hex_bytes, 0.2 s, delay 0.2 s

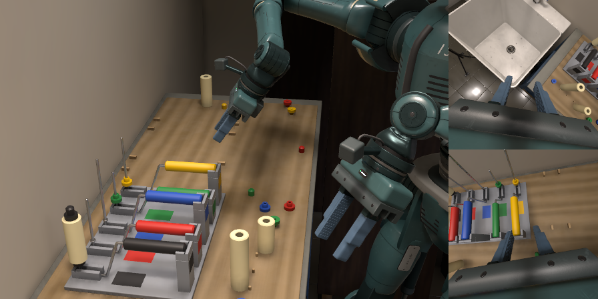R -22 617 1228, -55 83 3, 6 0 100, 40. L 145 524 690, -51 84 -19, -34 1 94, 44. Base. Camera 807, -1 48 88, 100 2 0

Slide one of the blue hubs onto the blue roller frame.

5E077D82C71580A964A2F800800800800800800999800800800
